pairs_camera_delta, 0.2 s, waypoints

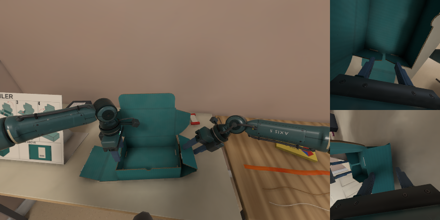R 111 166 553, -66 56 50, 75 45 48, 58. L -186 170 530, 1 81 58, 7 58 -81, 57. Base. Camera 526, 0 -82 -58

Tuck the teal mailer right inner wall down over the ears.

R: position x=-30 y=-14 z=-4 rotation rx=+5.0 ry=+1.6 rz=-1.3 grip=-13 | L: position x=-1 y=+7 z=+4 rotation rx=-0.3 ry=+0.0 rz=+0.0 grip=+1 | base forward=+0 left=+0 turn_left=+0.0
